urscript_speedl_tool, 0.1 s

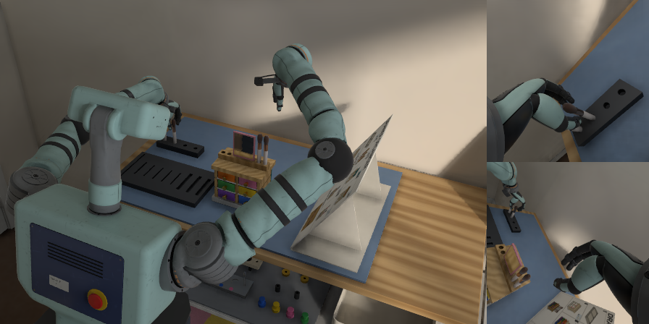R 107 647 1196, -1 100 9, -1 -9 100, 26, tips 13 20 104, 20 59 105, 5 59 105. L -231 914 1519, 0 100 0, -42 0 -91, 26, tips 13 -20 104, 20 -58 105, 5 -58 105. Base. Camera 1799, 1 58 82, 100 -2 0

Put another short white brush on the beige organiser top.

speedl(in_tool([0.000, 0.000, 0.000, 0.00, 0.00, 0.00]), a=5) # right
rq_move(172) # right
set_thumb([0.000, 0.000, 0.000]) # right
set_index([0.000, 0.000, 0.000]) # right
set_middle([0.000, 0.000, 0.000]) # right
speedl(in_tool([-0.001, -0.004, 0.070, 0.00, 0.00, 0.00]), a=5) # left
rq_move(175) # left
set_thumb([0.000, 0.000, 0.000]) # left
set_index([0.000, 0.000, 0.000]) # left
set_middle([0.000, 0.000, 0.000]) # left
set_base([0.000, 0.000, 0.00])
